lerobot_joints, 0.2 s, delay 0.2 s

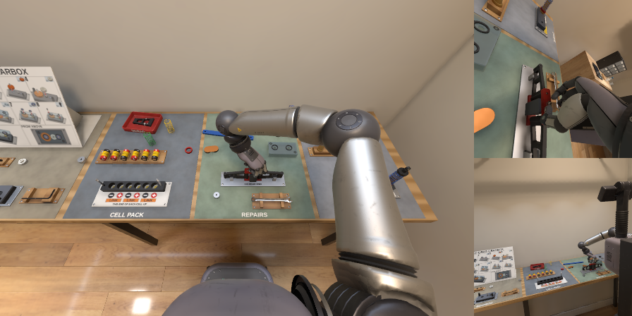R joints 100 14 61 83 110 101 11, 442 -59 70, 1 1 -100, -61 -79 -1, 8, tips 14 25 90, 15 54 92, 6 36 62, -8 34 56. Torso joints 780. Base. Head 0 56. Camera 123 -1 619, 56 0 -83, 0 -100 0
{"j1.pos": 99.6, "j2.pos": 14.3, "j3.pos": 61.1, "j4.pos": 83.3, "j5.pos": 110.4, "j6.pos": 101.1, "j7.pos": 10.6, "grip.pos": 10, "thumb_x.pos": 14.0, "thumb_y.pos": 24.7, "thumb_z.pos": 90.5, "index_x.pos": 14.6, "index_y.pos": 54.0, "index_z.pos": 91.7, "middle_x.pos": 5.6, "middle_y.pos": 36.0, "middle_z.pos": 61.7, "ring_x.pos": -8.3, "ring_y.pos": 34.0, "ring_z.pos": 55.5, "t1.pos": 780.4, "forward.pos": 0.0, "left.pos": 0.0, "turn_left.pos": 0.0, "pan.pos": 0.1, "tilt.pos": 55.9}

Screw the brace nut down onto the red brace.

{"j1.pos": 107.6, "j2.pos": 17.0, "j3.pos": 55.5, "j4.pos": 107.2, "j5.pos": 83.4, "j6.pos": 91.2, "j7.pos": -22.7, "grip.pos": 9, "thumb_x.pos": 14.1, "thumb_y.pos": 24.8, "thumb_z.pos": 90.5, "index_x.pos": 14.4, "index_y.pos": 54.0, "index_z.pos": 91.6, "middle_x.pos": 5.6, "middle_y.pos": 36.3, "middle_z.pos": 61.4, "ring_x.pos": -8.3, "ring_y.pos": 34.0, "ring_z.pos": 55.6, "t1.pos": 780.4, "forward.pos": 0.0, "left.pos": 0.1, "turn_left.pos": 0.0, "pan.pos": 0.0, "tilt.pos": 55.8}
